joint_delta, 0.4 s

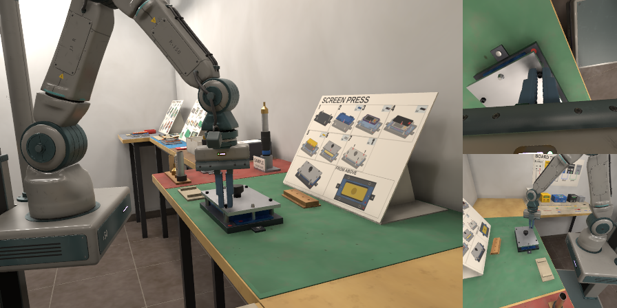R joints 7 19 -10 124 6 37 -106, 446 -113 60, 0 0 -100, -100 9 0, 7. Torso joints 444. Base. Camera 431 -882 283, 4 99 -16, 100 -5 -6

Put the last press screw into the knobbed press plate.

R381517361498587511973493 B500500500
